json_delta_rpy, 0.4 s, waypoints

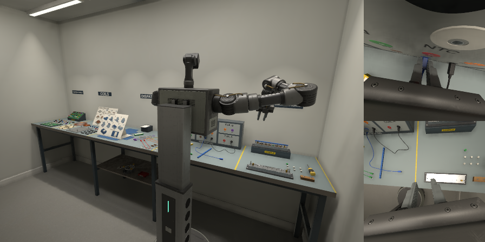R 431 -396 412, 38 20 -90, 34 -94 -6, 30. L 747 173 82, 47 4 -88, 8 -100 0, 11. Base. Camera -941 -560 659, 83 51 -21, 53 -85 1

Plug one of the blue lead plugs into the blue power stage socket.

{"right": {"position": {"x": 4.6, "y": 0.0, "z": -1.6}, "rotation": {"roll": 0.0, "pitch": 0.2, "yaw": 0.0}}, "left": {"position": {"x": 1.7, "y": 0.4, "z": -0.2}, "rotation": {"roll": -0.1, "pitch": -0.2, "yaw": 0.0}, "grip": 0.00}, "base": {"forward": 0.3, "left": 0.0, "turn_left": 0.0}}
